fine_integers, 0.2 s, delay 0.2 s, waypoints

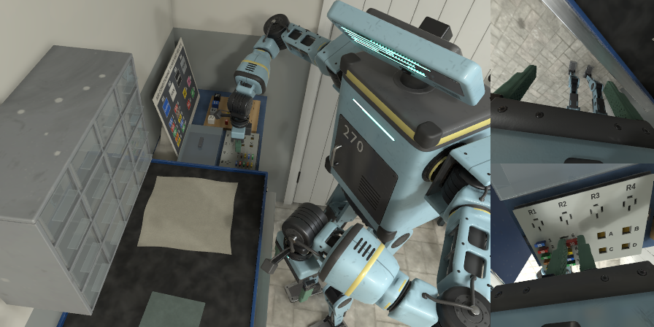R 275 -417 57, 0 1 -100, -50 -86 0, 18. L 415 208 251, 0 0 -100, 0 -100 0, 110. Base. Camera 727 544 1098, -31 -61 -73, -91 41 5
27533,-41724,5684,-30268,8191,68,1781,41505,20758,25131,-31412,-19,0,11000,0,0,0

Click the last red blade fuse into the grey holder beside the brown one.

28266,-40344,5012,-30290,8075,90,0,41500,20754,25130,-31417,-20,0,11000,-8,1,1
